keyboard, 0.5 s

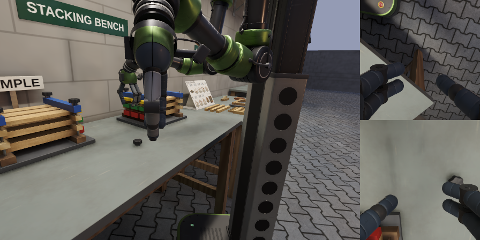R -233 175 872, 0 100 0, 86 0 -50, 53, tips 0 -36 146, 12 34 146, -12 34 147. L -39 95 298, 0 100 0, 8 0 -100, 37, tips 0 28 145, 12 -26 146, -12 -27 147. Base. Camera 354, 1 28 96, 100 -4 0

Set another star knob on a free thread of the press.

R> d1 w1 L> d1 r1 w1 B -66 -5 10.5
